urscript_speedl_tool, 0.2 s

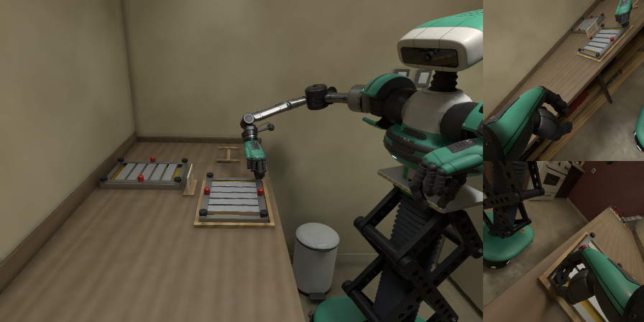R 79 526 1147, 0 100 0, 33 0 -94, 20, tips 14 29 124, 24 65 125, 6 63 125, -9 40 63, -21 40 57. L 379 288 525, 1 100 0, 98 -1 -22, 16, tips 15 -31 125, 23 -61 126, 7 -62 126, -10 -40 66, -21 -39 59. Base. Camera 573, 1 38 93, 100 -3 0

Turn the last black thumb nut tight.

speedl(in_tool([0.000, -0.001, -0.004, 0.01, 0.03, 2.04]), a=5) # right
rq_move(241) # right
set_thumb([-0.002, -0.007, 0.003]) # right
set_index([0.000, 0.000, 0.000]) # right
set_middle([0.000, 0.000, 0.000]) # right
set_ring([0.000, 0.000, -0.007]) # right
set_little([0.004, 0.005, -0.008]) # right
speedl(in_tool([0.000, 0.000, 0.000, 0.00, 0.00, 0.00]), a=5) # left
rq_move(213) # left
set_thumb([0.000, 0.000, 0.000]) # left
set_index([0.000, 0.000, 0.000]) # left
set_middle([0.000, 0.000, 0.000]) # left
set_ring([0.000, 0.000, 0.000]) # left
set_little([0.000, 0.000, 0.000]) # left
set_base([0.000, 0.000, 0.00])
